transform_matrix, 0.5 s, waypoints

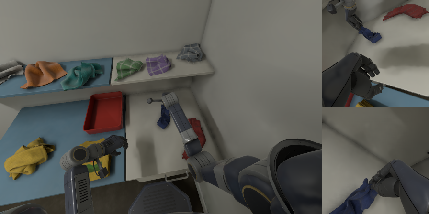R 607 -132 859, 10 -2 -100, 98 -15 10, 0, tips 15 48 123, 23 54 127, 2 48 126, -12 47 121, -27 49 109. L 355 147 852, 6 -7 -100, -64 76 -9, 23, tips 15 -28 124, 21 -66 125, 4 -66 125, -12 -66 121, -28 -68 109. Base. Head -10 52. Camera 112 -18 1490, 60 -10 -79, -17 -98 0
right matrix: 0.154 0.983 0.097 0.607 0.988 -0.152 -0.020 -0.132 -0.005 0.099 -0.995 0.859; gripper: 0.000; thumb: 0.015 0.048 0.123; index: 0.023 0.054 0.127; middle: 0.002 0.048 0.126; ring: -0.012 0.047 0.121; little: -0.027 0.049 0.109
left matrix: -0.765 -0.641 0.063 0.355 -0.644 0.762 -0.068 0.147 -0.004 -0.093 -0.996 0.852; gripper: 0.023; thumb: 0.015 -0.028 0.124; index: 0.021 -0.066 0.125; middle: 0.004 -0.066 0.125; ring: -0.012 -0.066 0.121; little: -0.028 -0.068 0.109
base: 0.000 0.000 0.000
head: -0.174 0.906

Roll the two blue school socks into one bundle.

right matrix: 0.312 0.918 0.245 0.568 0.950 -0.301 -0.085 -0.118 -0.004 0.259 -0.966 0.863; thumb: 0.021 0.085 0.100; index: 0.018 0.027 0.114; middle: 0.006 0.036 0.119
left matrix: -0.765 -0.641 0.062 0.353 -0.644 0.762 -0.067 0.154 -0.004 -0.092 -0.996 0.851; gripper: 0.024; little: -0.027 -0.068 0.109
